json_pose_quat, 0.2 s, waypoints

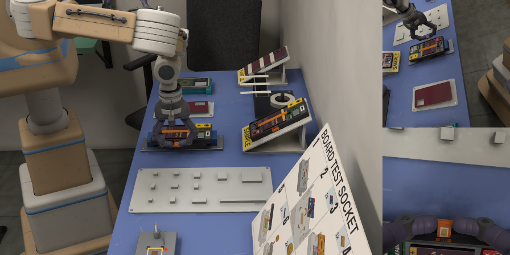R 310 -316 35, 0 -3 -100, -93 36 -1, 14, tips 0 -17 130, 0 14 130. L 297 66 301, -10 -74 -67, -83 43 -35, 126, tips 0 75 146, 0 -74 147. Base. Camera -22 -1456 800, 27 81 -51, 93 -35 -6
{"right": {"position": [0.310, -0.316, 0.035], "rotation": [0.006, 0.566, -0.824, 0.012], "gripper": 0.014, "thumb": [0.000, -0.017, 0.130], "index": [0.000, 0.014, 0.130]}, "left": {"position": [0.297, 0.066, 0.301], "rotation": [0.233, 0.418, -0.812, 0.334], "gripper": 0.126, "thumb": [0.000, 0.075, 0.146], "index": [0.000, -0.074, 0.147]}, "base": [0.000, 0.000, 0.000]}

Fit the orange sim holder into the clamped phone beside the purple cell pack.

{"right": {"position": [0.313, -0.308, 0.034], "gripper": 0.000, "thumb": [0.000, -0.011, 0.127], "index": [0.000, 0.006, 0.127]}, "left": {"rotation": [0.233, 0.417, -0.812, 0.335]}}
